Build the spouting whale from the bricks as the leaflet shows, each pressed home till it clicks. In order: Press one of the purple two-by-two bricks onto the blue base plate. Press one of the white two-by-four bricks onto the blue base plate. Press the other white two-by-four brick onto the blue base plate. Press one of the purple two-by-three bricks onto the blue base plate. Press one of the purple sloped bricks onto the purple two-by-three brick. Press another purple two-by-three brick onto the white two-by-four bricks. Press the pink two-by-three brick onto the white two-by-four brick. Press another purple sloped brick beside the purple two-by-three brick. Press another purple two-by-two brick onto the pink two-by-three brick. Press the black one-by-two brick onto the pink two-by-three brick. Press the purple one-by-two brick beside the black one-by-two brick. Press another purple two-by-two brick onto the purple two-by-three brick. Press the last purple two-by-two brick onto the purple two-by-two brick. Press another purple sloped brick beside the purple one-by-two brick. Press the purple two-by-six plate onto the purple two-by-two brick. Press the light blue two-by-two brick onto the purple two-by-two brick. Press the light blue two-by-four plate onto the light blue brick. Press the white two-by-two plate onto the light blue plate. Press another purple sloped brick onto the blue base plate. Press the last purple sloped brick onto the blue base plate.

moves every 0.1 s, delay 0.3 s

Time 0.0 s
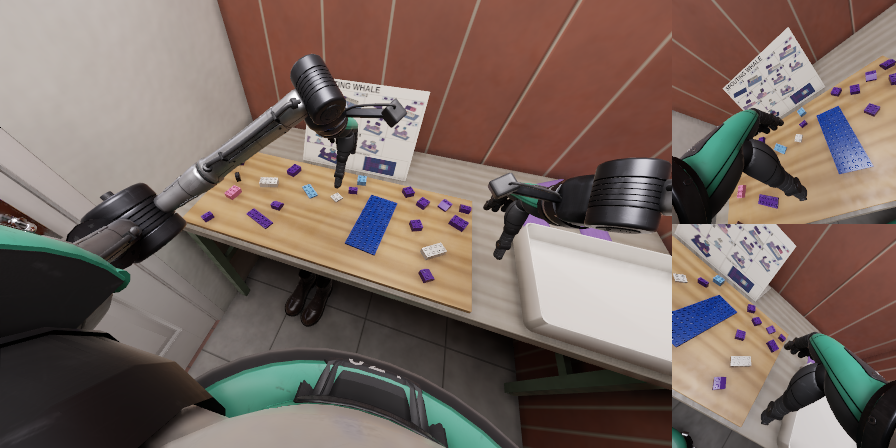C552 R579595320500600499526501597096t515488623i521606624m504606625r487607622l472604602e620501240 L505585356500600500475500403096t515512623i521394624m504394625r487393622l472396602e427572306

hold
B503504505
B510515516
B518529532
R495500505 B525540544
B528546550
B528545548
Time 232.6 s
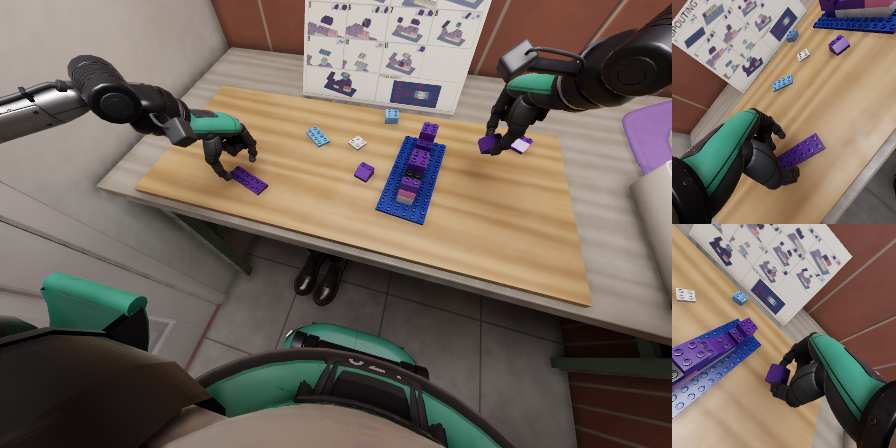C561 R566577333500600500507500600015t517526625i517567626m506545563r490543556l478542551e617556246 L448591336497600495440494420032t515486624i515421625m506456574r490460566l479461559e377532259

R480496492500481500500
R480496492499481500500
R480496492499481500500
R480495493500480500500
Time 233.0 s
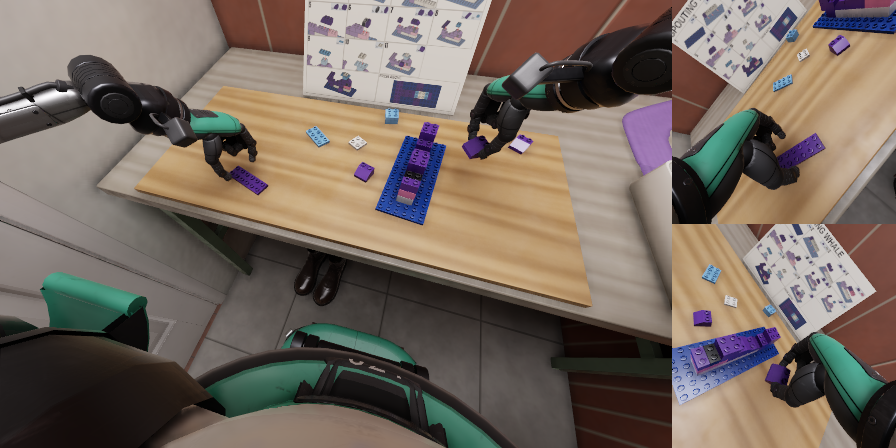C561 R558575330500600500479500598015t517526625i517567626m506545563r490543556l478542551e617556246 L448591336497600495440494420032t515486624i515421625m506456574r490460566l479461559e377532259

R480495493500480501500
R480496492500481501500
R481496492500481500500
R480497492500481500500
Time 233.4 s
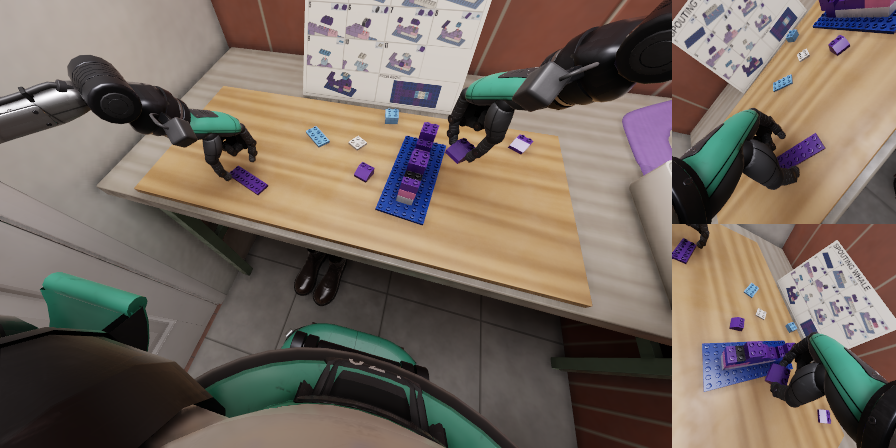C561 R549573326501600500449500586015t517526625i517567626m506545563r490543556l478542551e616557249 L448591336497600495440494420032t515486624i515421625m506456574r490460566l479461559e377532259

R480499492500481500500
R480501492500481500500
R482504493500481500500
R483507493499481500500
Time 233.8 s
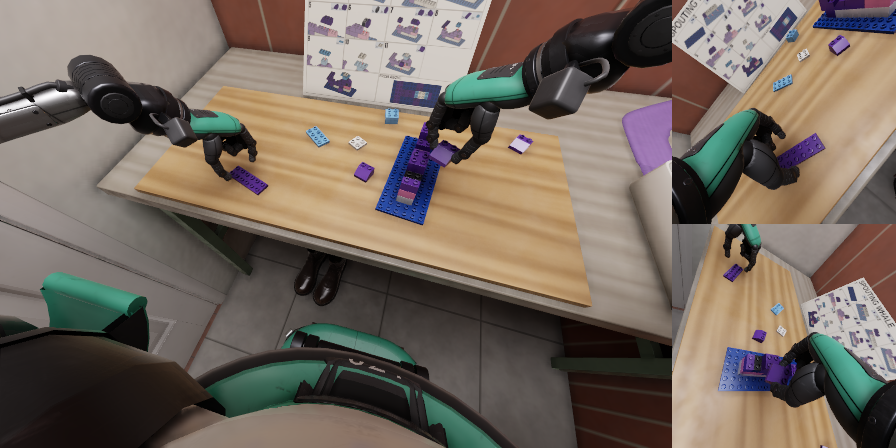C561 R541572323500600500427500569015t517526625i517567626m506545563r490543556l478542551e613558253 L448591336497600495440494420032t515486624i515421625m506456574r490460566l479461559e377532259

R488510495499484500500
R492511497500488500500
R496511498
R499509499500498500500
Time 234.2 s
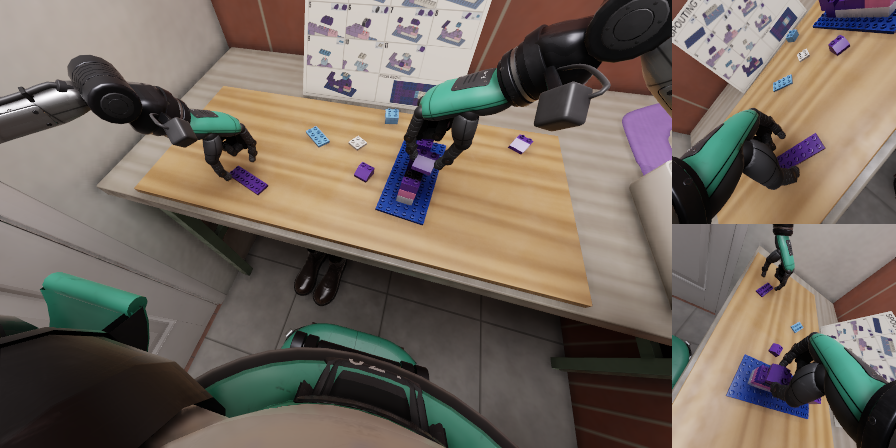C561 R533574319500600500411500546015t517526625i517567626m506545563r490543556l478542551e609559256 L448591336497600495440494420032t515486624i515421625m506456574r490460566l479461559e377532259

R500506500
R500504500
R500503500
hold
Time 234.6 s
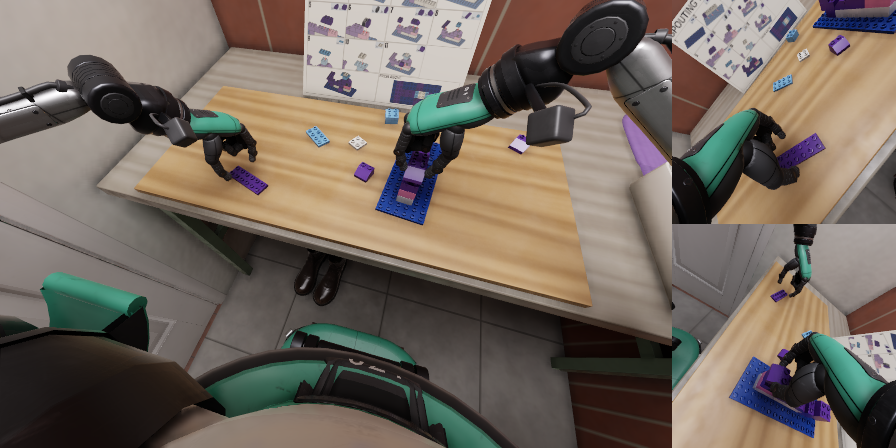C561 R532578319500600500408500539015t517526625i517567626m506545563r490543556l478542551e609561256 L448591336497600495440494420032t515486624i515421625m506456574r490460566l479461559e377532259

hold
R500500500
hold
hold
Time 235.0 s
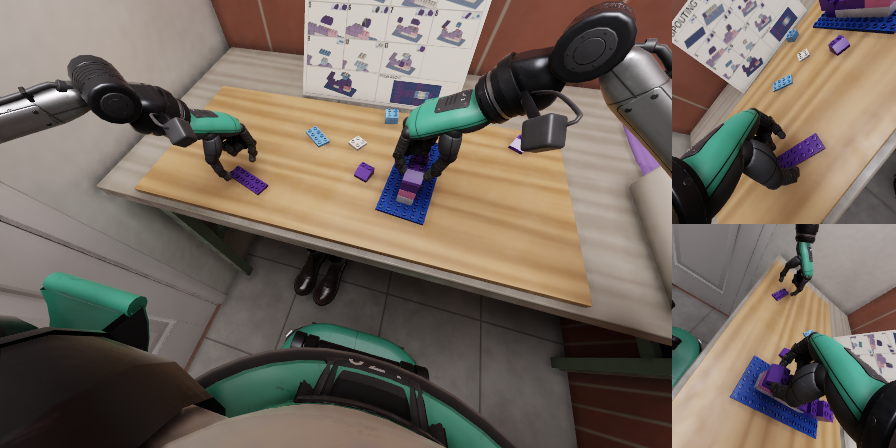C561 R532580319500600500408500539015t517526625i517567626m506545563r490543556l478542551e609561256 L448591336497600495440494420032t515486624i515421625m506456574r490460566l479461559e377532259

hold
Lt500501500i500499500
Lt500506501i500492501
Lt500516501i500483500
Lt500522500i500480499
Lt500519498i500483497
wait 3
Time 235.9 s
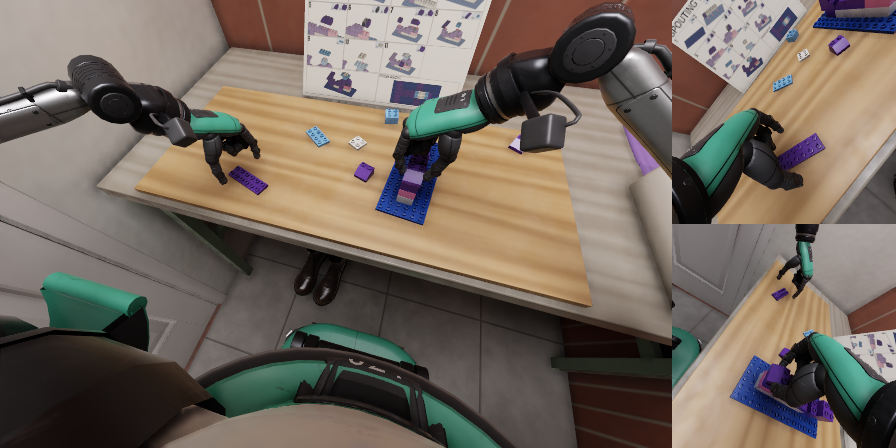C561 R532580319500600500408500539015t517526625i517567626m506545563r490543556l478542551e609561256 L448591336497600495440494420061t515505625i515400625m506456574r490460566l479461559e377532259

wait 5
R502501503501499502500 Lt500498501i500507502
R504503506502499503500 Lt500493501i500514502
R503503506 Lt500488501i500515499
R501503503 Lt500487501i500506500
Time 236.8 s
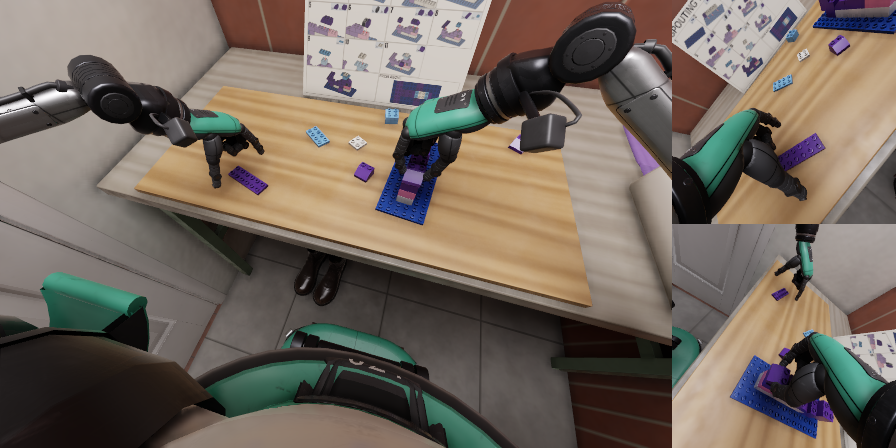C561 R532580319500600500408500539015t517526625i517567626m506545563r490543556l478542551e609561256 L448591336497600495440494420071t515512623i515395623m506456574r490460566l479461559e377532259

R500503501 Li500503498
R500504500
R500504500 Lt500499497
R500504500 Lt500500499
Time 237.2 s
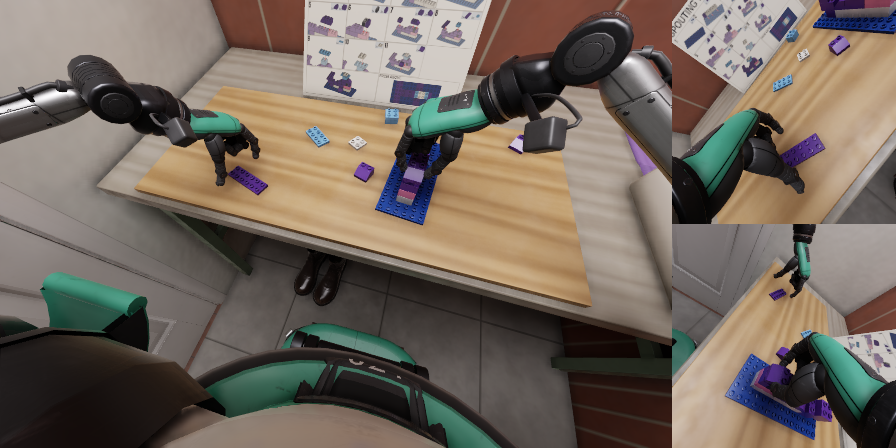C561 R533581321497600501408497538015t517526625i517567626m506545563r490543556l478542551e609563255 L448591336497600495440494420050t515498627i515409624m506456574r490460566l479461559e377532259

Lt500499498i500501500
Li501500500
Lt499499499
Lt497500499i500499500
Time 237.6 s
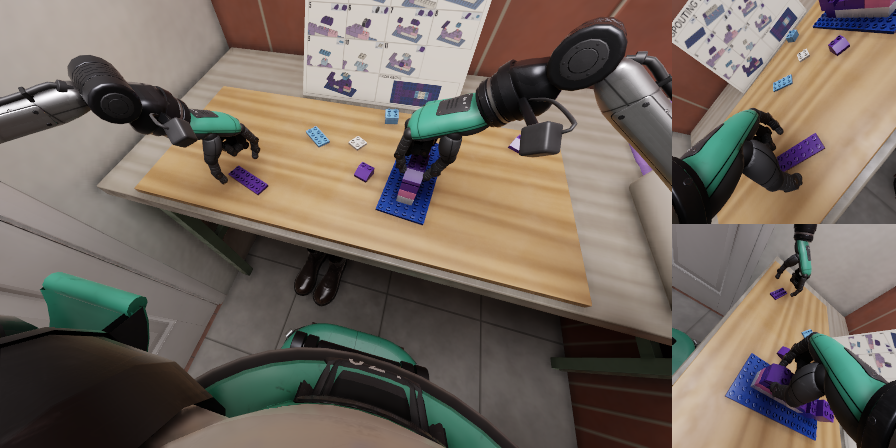C561 R533582321497600502408497538015t517526625i517567626m506545563r490543556l478542551e609563255 L448591336497600495440494420047t515496624i515412623m506456574r490460566l479461559e377532259

hold
hold
R500506500t503525492i502475490 Lt503498496i500506491
R500509500e502500497 Lt503492489i501511485
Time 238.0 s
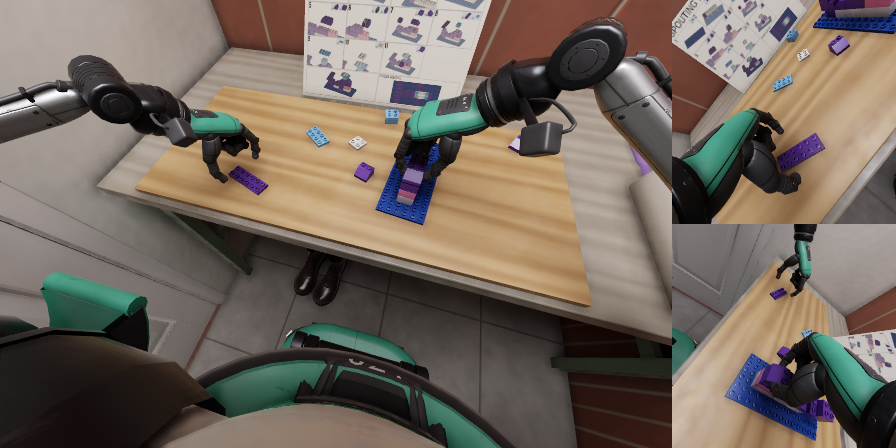C561 R533582321497600502408497538015t517526625i517567626m506545563r490543556l478542551e609563255 L448591336497600495440494420045t513495622i515412623m506456574r490460566l479461559e377532259

R500511500 Lt503489490i500506494
R501512501t504526492i504476491 Lt500491497i500505500m500500498r500499498l500499499
Lt500499495i500501496m500500501r500499500l501500500
Rt501527491 Lt499500499i500501499m500500501
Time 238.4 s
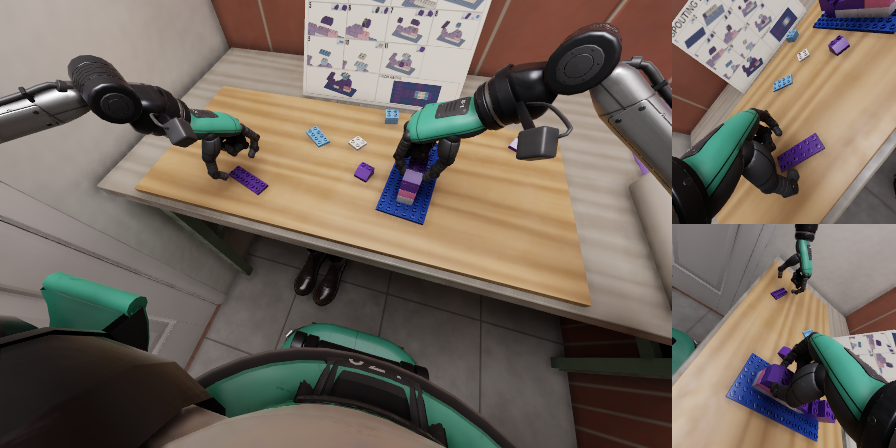C561 R532583321497600502408497538015t516526625i515566625m506545563r490543556l478542551e609563255 L448591337497600495440494420033t515487613i516421612m506456574r490460566l479461559e377532259

R501507501 Lt500494498i501505499m500500498r500500498l500500498
R501503500 Lt500500498i500499499m499500500r500501500l500500501
R501503501 Lt501498499i501503497m500500499r500500499l500500499
R501503501 Lt501494499i501507496m500500497r500499498l500499498
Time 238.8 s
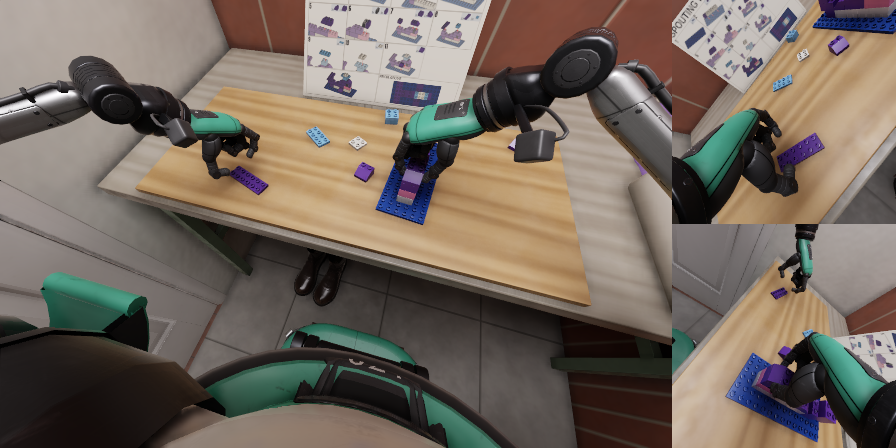C561 R532583321497600502408497538015t516526624i515566625m506545563r490543556l478542551e609563255 L448591337497600495440494420028t515483611i516424612m506456574r490459565l479461559e377532260

Lt500503500i500498500m500500501r500500501l500500501
Lt500504497i499495499m500500502l500500502
hold
hold
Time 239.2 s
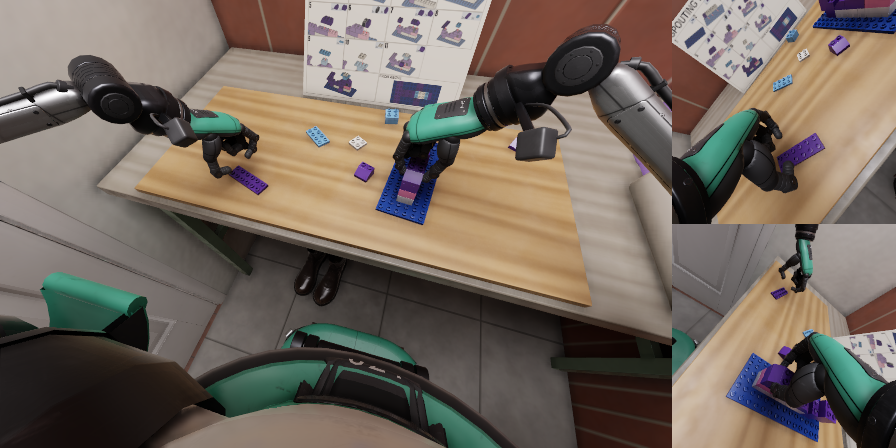C561 R532583321497600502408497538015t516526625i515566625m506545563r490543556l478542551e609563255 L448591336497600495440494420021t516479609i517429608m506456571r490459564l479460557e377532259

Lt500501500
L500501501
hold
hold
hold
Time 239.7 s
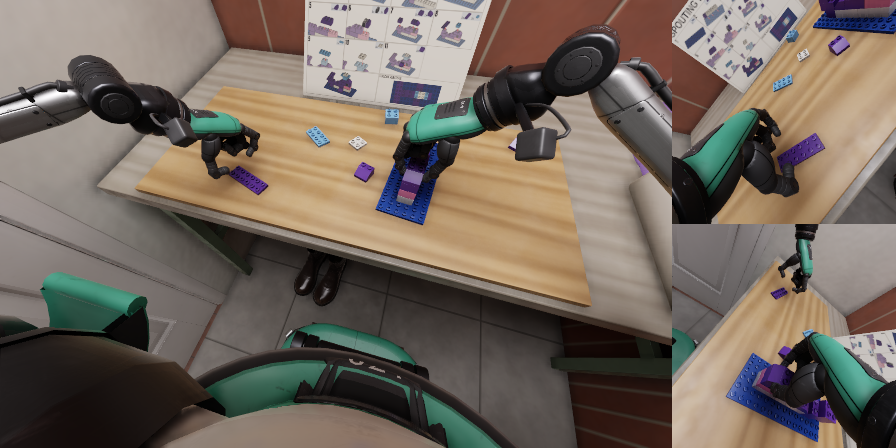C561 R532583321497600502408497538015t516526625i515566625m506545563r490543556l478542551e609563254 L448591337497600495440494420030t516484607i516422608m506456574r490460566l478461560e377532259

Lt500498500
Lt500496499i500504499m500500499r500500499l500500499
Lt500498499i500502500m500500501r499500500l501500500
Lt500497499i500503499m501500500
Lt501493499i501507499m500500498r500499498l500500498
Lt501500500i500500501m500500501r501500500l500501500
Lt500502501m500500501r500500501l500500501
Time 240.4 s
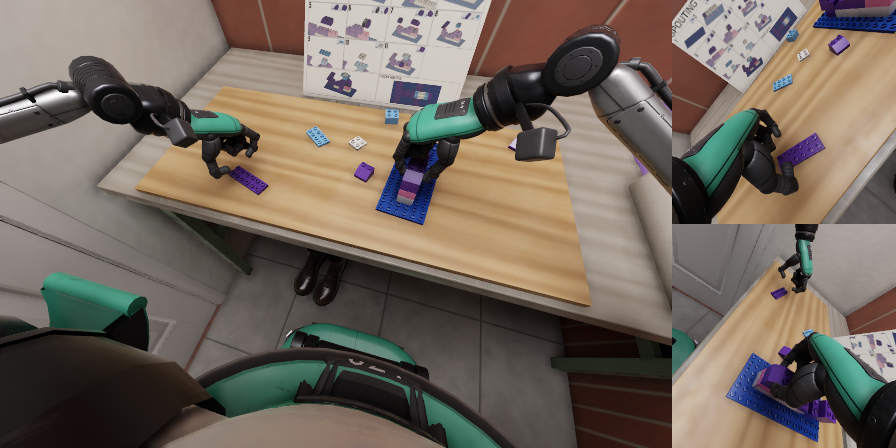C561 R532583321497600502408497538015t516526625i515566625m506545563r490543556l478542551e609563254 L448591337497600495440494420026t516481606i516425607m506456574r490460566l479461559e377532259

Lm500500501
Li500499500
hold
hold
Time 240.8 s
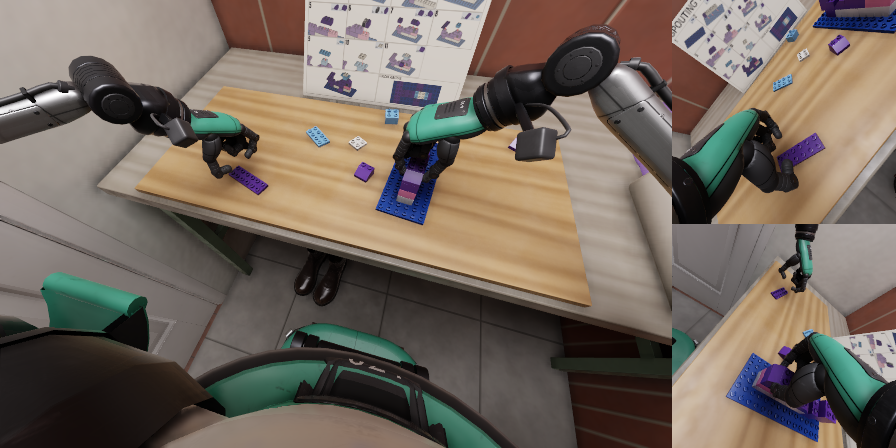C561 R532583321497600502408497538015t516526625i515566625m506545563r490543556l478542551e609563254 L448591337497600495440494420023t516480606i516426608m506457574r490460566l479461559e377532259

L501510500502500503500
L501520499504500506500
L501525499505501507500
L500523499505501506500
L500519499503500504500
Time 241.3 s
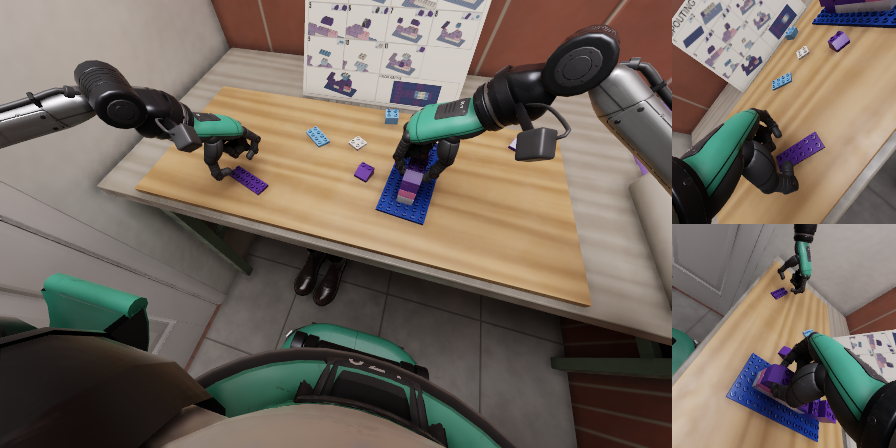C561 R532583321497600502408497538015t516526625i515566625m506545563r490543556l478542551e609563255 L448594337494600497440494420025t516481607i516425608m506456574r490460566l478461560e377532260

L501513500
L501508501
L500506501
hold
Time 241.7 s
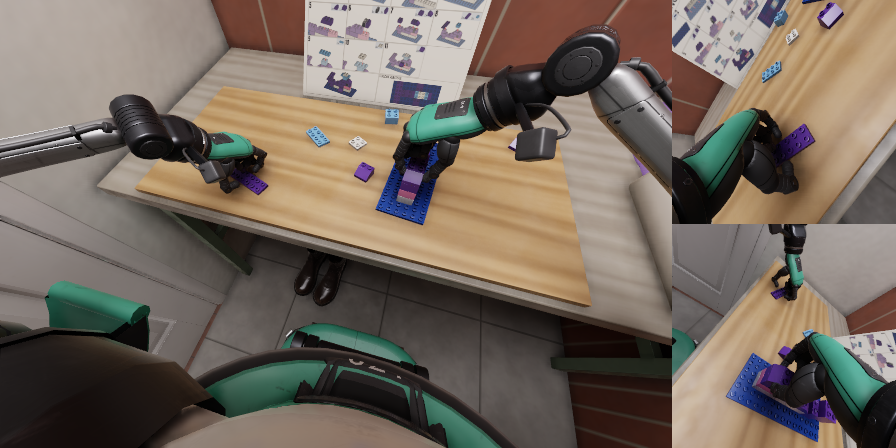C561 R532583321497600502408497538015t516526625i515566625m506545563r490543556l478542551e609563254 L447603336487599502441494420025t516481607i516425608m506456574r490460566l478461560e377532262

hold
Li499497502
hold
Lt501498500i500501502
Lt501495500i500504502
L499503499
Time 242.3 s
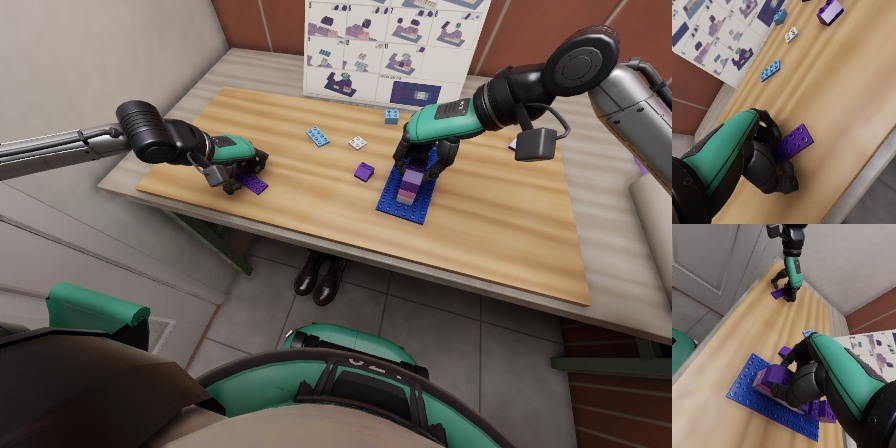C561 R532583321497600502408497538015t516526625i515566625m506545563r490543556l478542551e609563255 L448604337487599503440495420024t516481607i517427606m506456574r490460566l478461560e378533263

Lt500496500i500504501
Li500504501
Lt500498500i500505501
Lt501498500
Lt501498500i501505501
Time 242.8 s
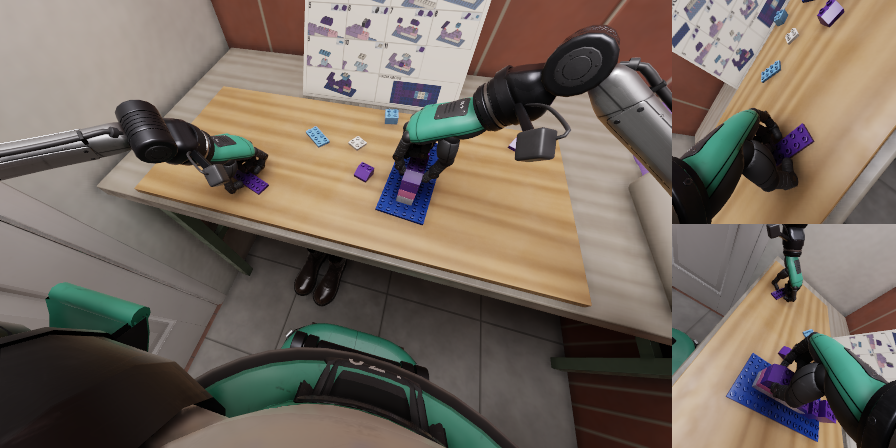C561 R532583321497600502408497538015t516526624i515566625m506545563r490543556l478542551e609563255 L448604337487599503440495420018t517476607i517428607m506456574r490460566l478461560e377533263

Lt500502499
Lt499500499i500502499l500500499
Lt500498499i500503499m500500498r500500498l500500498
Lt500497499m500500497r500500497l501500497
Li500504499m500500497r500500497
L499503499m500500497r500500497l501500498
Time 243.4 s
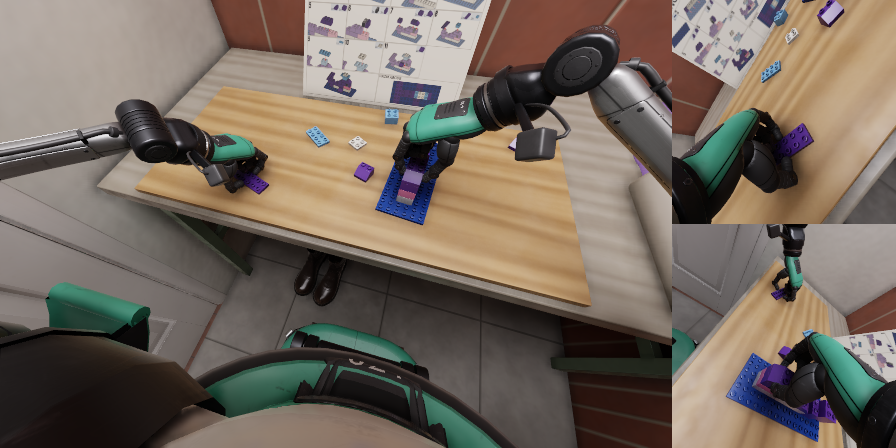C561 R532583321497600502408497538015t516526625i515566625m506545563r490543556l478542551e609563255 L448604337487599503440495420016t517475606i517431607m506456574r490460566l478461560e377533263

Lm500500497r500499498l500499498
Rt501520494i503482494 Lt501497500r500499498
R501502501t500507499i501494499 L499500499t501496499i501505499m500500498r500499498l500499498
Rt500499500i500501500 L499497499m500500498r500499498
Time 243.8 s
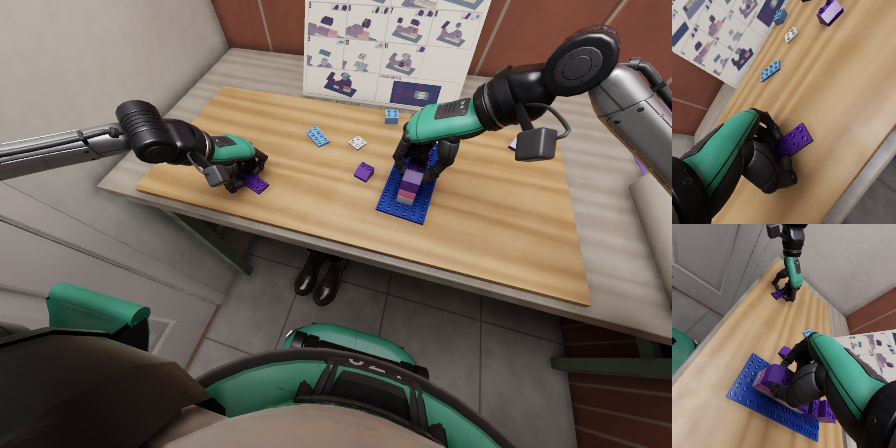C561 R532583321497600502408497538015t516526625i515566625m506545563r490543556l478542551e609563255 L448604337487599503440495420015t517474606i517431606m506456570r490460562l479461556e378533263

R501501501t500499500i500501500 L499492499t501495499i501506499m500500497r500499498l500500498
Rt500498500i500501500 L501486500t500494498i501507498r500499498l500500498
R501499500t500498500i500502500 L507480502t500493498i501507498m500499498r500499498
R500497500t500494500i500505500m500500502r500499501l500499501 L516476504500499500500t500494498i501505498m500499498r500499498l500499498
R500493500t499491500i500512500m500499505r500499502l500500503 L530477506499497499500t500496499i500503499
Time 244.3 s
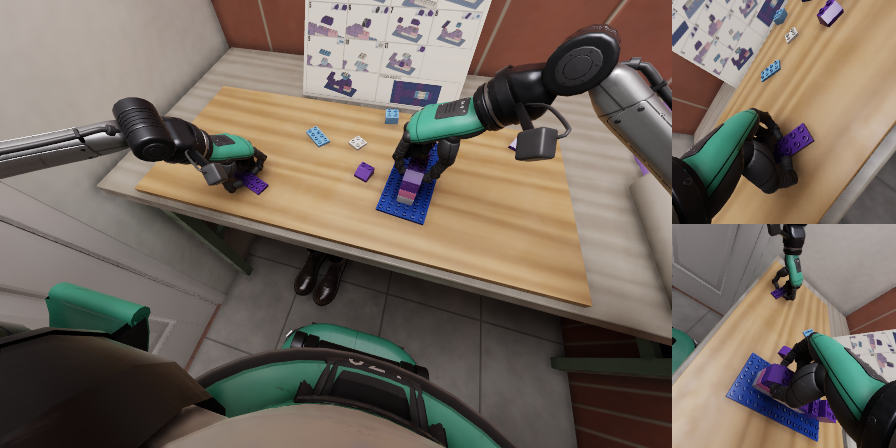C561 R533583321497600502408497538018t516524625i515568625m506545563r490543556l478542551e609563254 L447602336487599502441494420015t518474606i517432607m506456567r490458560l478459554e377532262

R500488498i500509500m500500506r500498506l500499504 L543480508499496499500l501500500
R502480493m500500506r500499504l501498506 L551485510499496499500m500500501e523495551
R505475485m500500505 L553489510499496498500r500500501e528492551
R510481471m500499504r500498503l500500502 L553491510499496498500
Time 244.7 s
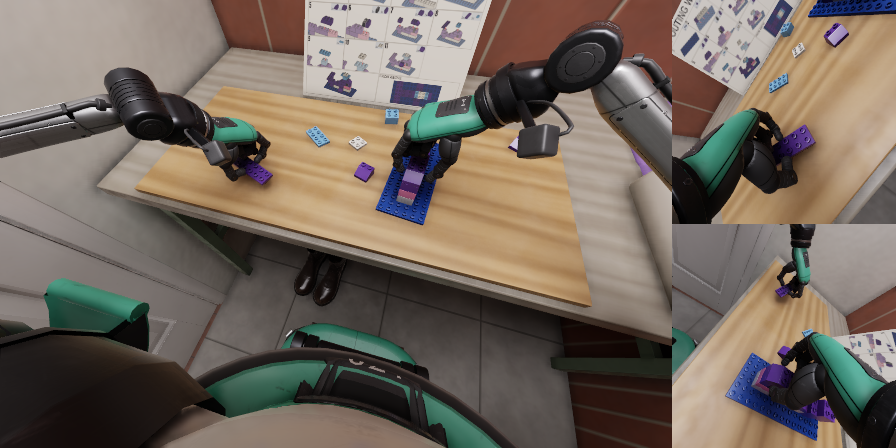C561 R533582321498600502408497538026t516518625i515575625m506544565r490542557l478541552e609562255 L454594338487599502442494419015t517474607i517432607m506455564r490457557l478459551e379532267

R513494458499500499500r500498503l500500502 L553493509499496498500
R514506453m500500502r500499503 L554494509500497498500
R513513456498500499500m500500501 L554494509500497498500
R510519468r500501501l501499501 L553494510499496498500t500496498i501504499e547494535
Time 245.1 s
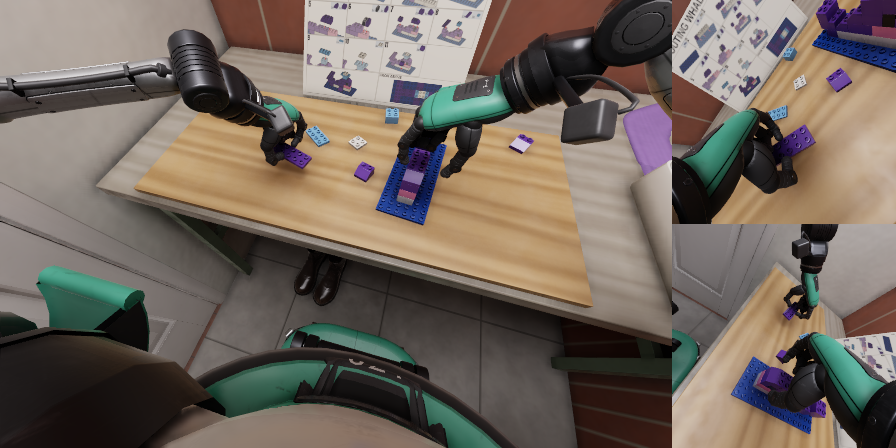C561 R536573312498600502408497538033t515514625i515580625m506544573r490540563l478540558e615559248 L478588342490599499447493415015t517474607i517432607m506455565r490457558l479459552e394528292

R506521481499500499500r500501501 L553494510499496498500
R503517491r500501501 L553494510500496498500r500500499
R501511497 L553494510500496498500t500495498i500505498m500500499
R500506500 L553494510500496498500t500494498i500506498m500500498r500500498l500499499e550496517
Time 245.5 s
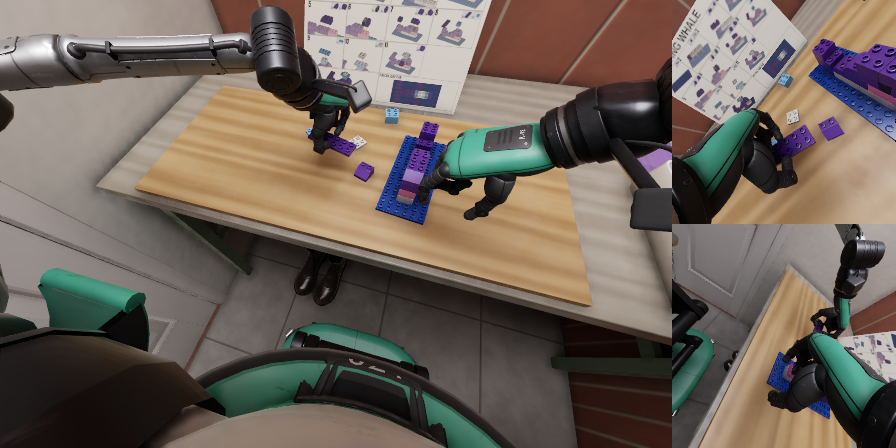C561 R540578298499600501408499539033t515514625i515580625m506544574r490539565l478539560e621557236 L498586346492600497451493413015t517474607i517432607m506455565r490457558l479459552e407527304

L553494510500496498500t500493498i501507498
L553493510500496498500t500492497i501508497
L551495509500497498500t501492497
L543497508500497498500
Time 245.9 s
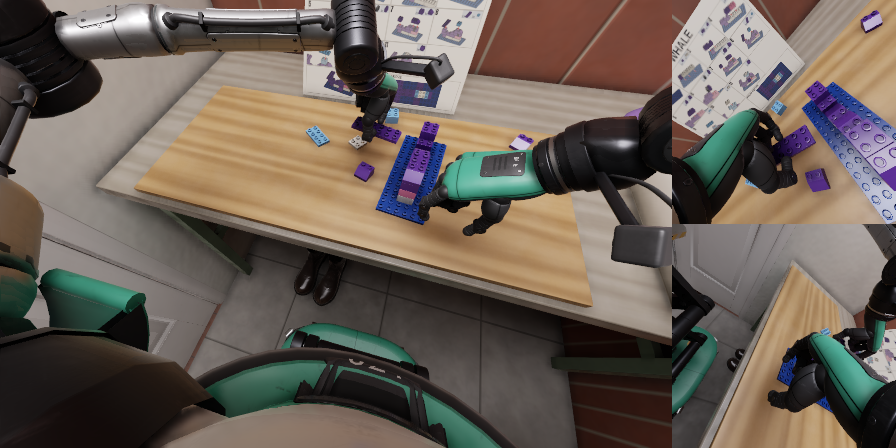C561 R541583295500600500408500539033t515514625i515580625m506543574r490540566l479539560e622558232 L520584350494600495456493410015t517474606i517432608m506455564r490457557l479459552e428526314

L532502506
L518505504
L508505502
L502504501501499499500t500494498i501505498e502499500
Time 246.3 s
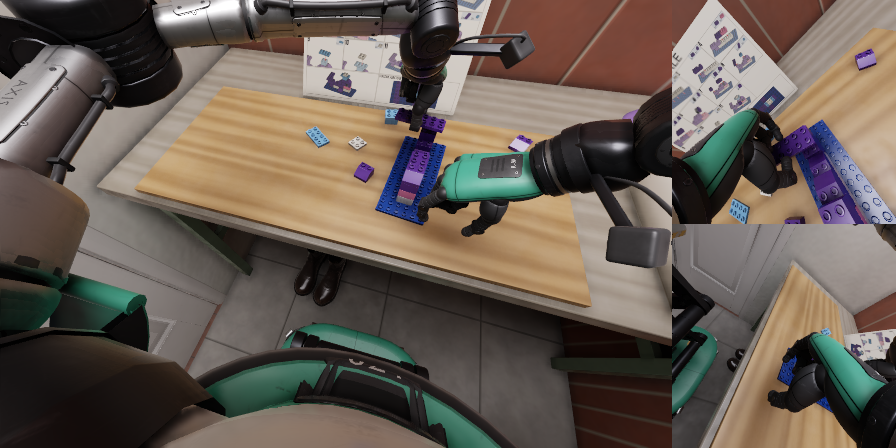C561 R541584296500600500408500539033t515514625i515580625m506543574r490540566l479539560e621558232 L542582355497600494461493408015t517474607i517432608m506455563r490457556l478458551e452527316

L500504500t500496499i501503499
L500503500m500500501r499500501
Ll500501501
L499501500m500500502r500500501
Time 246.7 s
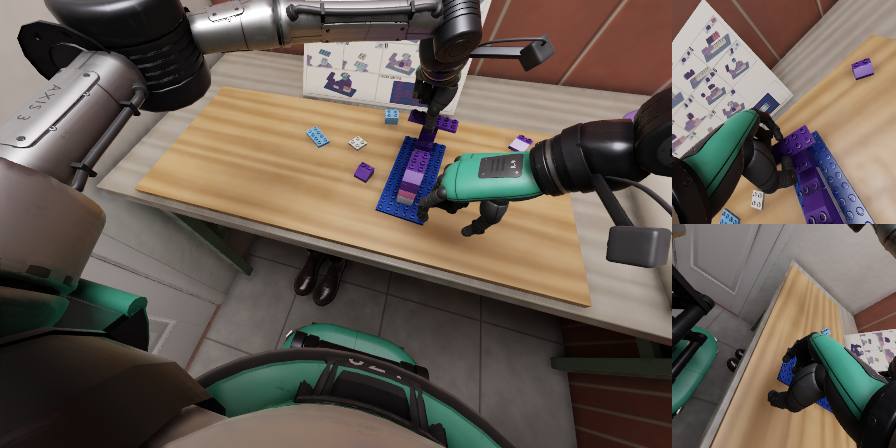C561 R541583296500600500408500539033t515514625i515580625m506543574r490540566l479539560e622558232 L546584355498600495462494408015t517474607i517432608m506455563r490457556l478458551e454527316

hold
hold
hold
hold
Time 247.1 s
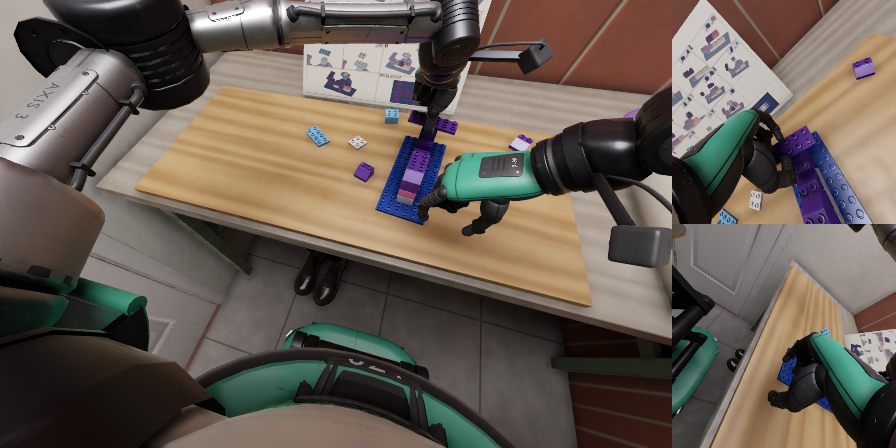C561 R541583296500600500408500539033t515514625i515580625m506543574r490540566l479539560e622558232 L546585355498600495462494408015t517474607i518432608m506455564r490457557l478459552e454528316

hold
hold
hold
L500499499
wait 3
L499500500499500496500
L498500499499499493500
L498501499
